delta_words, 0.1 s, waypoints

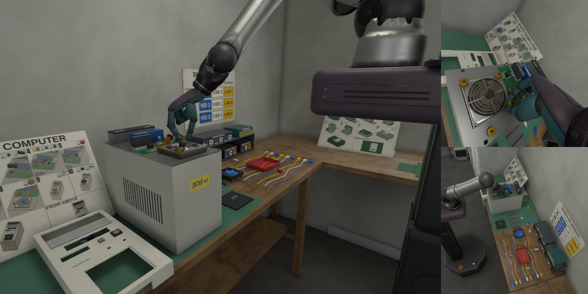R -107 148 673, 1 100 1, -100 1 6, 8, tips 15 34 124, 24 56 125, 7 57 125, -10 43 56, -22 42 51. Base. Camera 422, 0 26 97, 100 0 0

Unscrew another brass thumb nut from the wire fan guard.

R away 2 tipnear 1 ccw 36 close 8t502515495i498495498m499495497r500499500l501499501 B500500500
